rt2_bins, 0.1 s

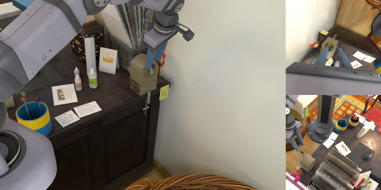R 671 -52 193, 27 26 -93, -95 23 -21, 44. Camera -105 -393 694, 71 34 -61, 47 -88 5

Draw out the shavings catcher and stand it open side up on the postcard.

0 122 132 126 121 128 141 168
